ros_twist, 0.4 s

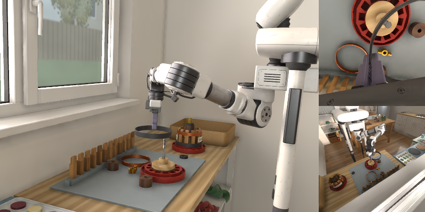R 652 -27 215, 1 0 -100, -34 94 0, 3. Base. Camera 147 1206 494, 36 -92 -14, -93 -37 5

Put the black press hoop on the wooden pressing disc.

twist: {linear: {x: -0.072, y: -0.102, z: -0.133}, angular: {x: 0.00, y: 0.01, z: 0.00}}
gripper: {position: 0.000}
cmd_vel: {linear: {x: 0.000, y: 0.000}, angular: {z: 0.000}}
